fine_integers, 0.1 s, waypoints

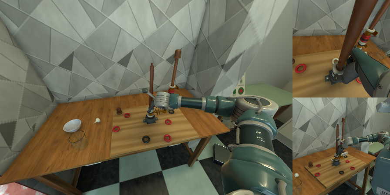R 589 -288 149, 32 28 -91, 67 -75 1, 37, tips 16 11 124, 15 80 125, 7 45 64, -10 42 57, -22 41 51. Base. Head -25 35. Camera 133 -42 609, 74 -34 -58, -42 -91 0
58856,-28827,14935,-27378,-10468,-6065,3671,1555,1079,12433,1521,8044,12539,668,4456,6351,-980,4225,5692,-2185,4114,5112,0,0,0,-4310,6190

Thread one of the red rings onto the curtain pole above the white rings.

57984,-29526,15435,-27356,-10654,-5985,4490,1557,544,12432,1522,8712,12534,668,4408,7197,-975,3994,6351,-2143,3972,5631,17,-35,6,-4222,6225
